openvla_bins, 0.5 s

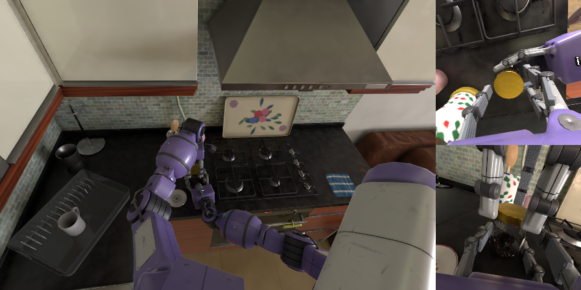R -113 147 1045, -36 -58 73, 93 -23 28, 68. L -111 100 1001, -8 65 75, 14 75 -64, 75. Camera 931, 8 -65 -75

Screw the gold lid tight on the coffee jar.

128 128 128 128 128 128 117 128 128 128 128 128 128 117
